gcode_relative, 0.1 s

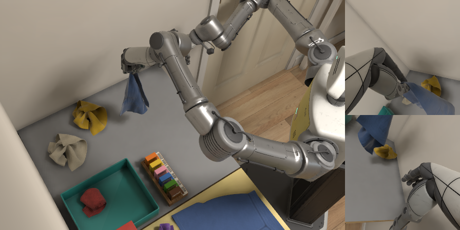R 659 -154 148, 12 6 -99, 91 39 13, 104, tips 9 -10 133, 25 112 135, 6 112 136, -11 113 131. L 762 102 373, 21 4 -98, -96 -18 -22, 0, tips 17 -42 133, 18 -57 134, 7 -48 68, -11 -47 60. Base. Camera 452 919 1504, 9 -52 -85, -96 -26 6

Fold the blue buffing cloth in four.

T2 G91 G1 X0.1 Y0.4 Z-0.1 A0.0 B0.0 C0.0 S0.5
